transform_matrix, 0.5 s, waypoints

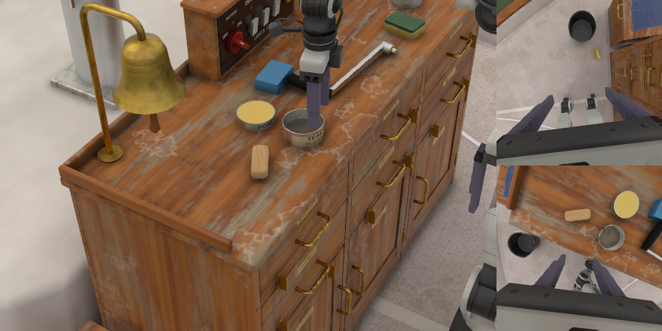R 313 -510 172, -1 0 -100, -96 -27 0, 68. L 437 -56 193, 0 0 -100, 0 -100 0, 128. Camera 1519 145 1226, -62 -43 -66, -54 84 -4
right matrix: 0.270 -0.963 -0.005 0.313 -0.963 -0.270 0.005 -0.510 -0.006 0.004 -1.000 0.172; gripper: 0.068
left matrix: 1.000 0.002 0.001 0.437 0.002 -1.000 -0.001 -0.056 0.001 0.001 -1.000 0.193; gripper: 0.128

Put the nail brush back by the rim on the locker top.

right matrix: -0.499 -0.866 -0.004 0.353 -0.866 0.499 -0.002 -0.591 0.004 0.002 -1.000 0.122
